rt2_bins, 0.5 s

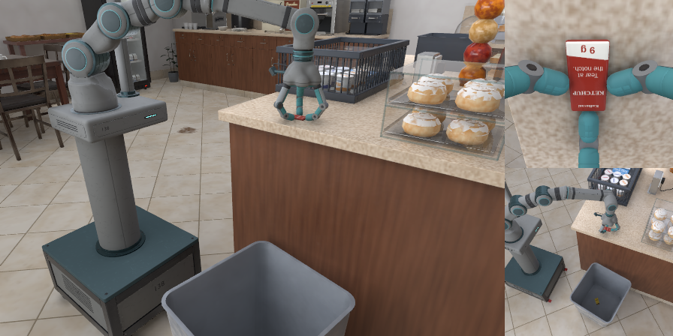R 690 308 909, 0 0 -100, 45 89 0, 41, tips 0 -31 161, 26 15 161, -26 15 161. Camera 1242 -632 1237, -56 71 -42, 79 62 -1

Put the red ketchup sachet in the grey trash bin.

0 128 128 154 128 128 128 204 128 128 128 129 129 128 126 129 128
